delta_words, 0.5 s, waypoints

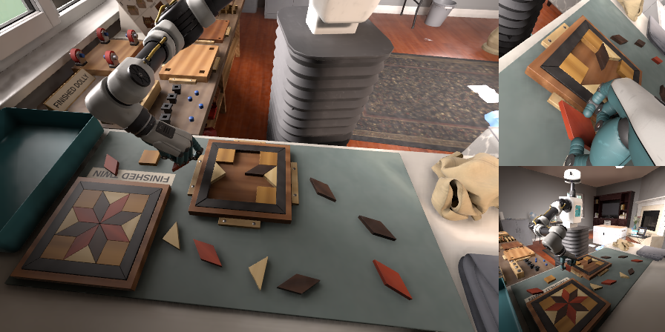R -172 486 417, -1 100 0, 100 1 -4, 18, tips 17 24 107, 17 69 108, 6 44 63, -10 41 57, -22 41 52. Base. Camera 538, 1 77 64, 100 -1 0

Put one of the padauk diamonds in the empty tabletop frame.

R right 83 up 1 near 58 cw 38 close 15t500507497i501493498m500500499r500501499l500501499
